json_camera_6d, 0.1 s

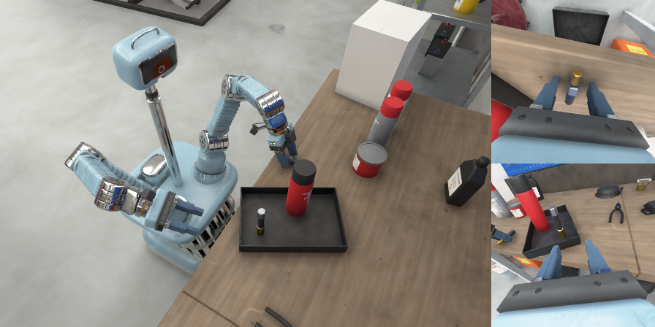R -132 153 841, 93 34 16, -18 77 -62, 47. L 150 -18 1098, 34 73 59, 50 -68 54, 56. Camera 1781, -1 -63 -78
{"right": {"position": [-0.132, 0.153, 0.841], "rotation": [0.331, -0.543, -0.772, -0.178, 0.768, -0.616], "gripper": 0.047}, "left": {"position": [0.150, -0.018, 1.098], "rotation": [-0.796, -0.108, 0.596, 0.498, -0.677, 0.542], "gripper": 0.056}}

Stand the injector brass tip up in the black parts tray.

{"right": {"position": [-0.132, 0.154, 0.842], "rotation": [0.330, -0.544, -0.772, -0.177, 0.767, -0.616], "gripper": 0.047}, "left": {"position": [0.151, -0.018, 1.098], "rotation": [-0.795, -0.108, 0.596, 0.498, -0.677, 0.542], "gripper": 0.016}}
